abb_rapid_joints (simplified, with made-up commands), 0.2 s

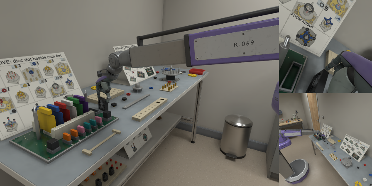R joints 20 78 212 -8 -42 13, 791 -277 65, 0 0 -100, 87 -48 0, 42, tips 15 6 122, 15 89 122, 7 37 87, -8 31 79, -18 32 70. Torso joints 704. Base. Camera 336 520 394, 30 -90 -32, -95 -32 2
MoveAbsJ [20.4,78.5,212.2,-7.8,-42.0,12.7], v10, fine, tool0;
g_MoveTo 41.8;
Set_thumb [15.2,6.0,121.8];
Set_index [15.3,88.9,122.2];
Set_middle [6.7,36.6,86.6];
Set_ring [-8.3,31.4,78.7];
Set_little [-17.8,32.2,70.3];
Set_torso [704.4];
Set_base [0.0,0.0,0.0];

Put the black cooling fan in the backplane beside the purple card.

MoveAbsJ [20.5,77.6,212.7,-7.2,-40.7,12.1], v50, fine, tool0;
g_MoveTo 38.0;
Set_thumb [15.2,9.0,121.8];
Set_index [15.3,84.9,122.2];
Set_middle [6.7,36.6,86.7];
Set_ring [-8.4,31.1,77.6];
Set_little [-17.7,32.4,70.9];
Set_base [0.0,0.3,0.0];
